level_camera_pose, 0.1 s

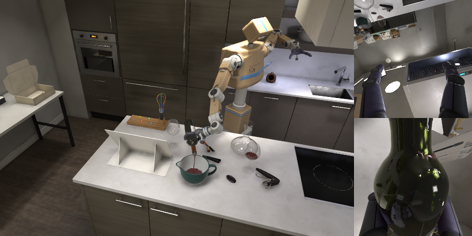R 79 1032 1351, -82 56 14, -58 -81 -11, 16, tips 0 -22 144, 0 10 139. L 997 630 1943, -19 7 -98, 96 -20 -20, 126, tips 0 75 146, 0 -74 147. Base. Camera 1190, 1 53 85, 100 -2 0
R520758588418556514442419489016t500500500i500500500 L749658736481507402596480480126t500500500i500500500 B500500500

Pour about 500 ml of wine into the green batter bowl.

R520757588419557515442420488001t500534484i500469484
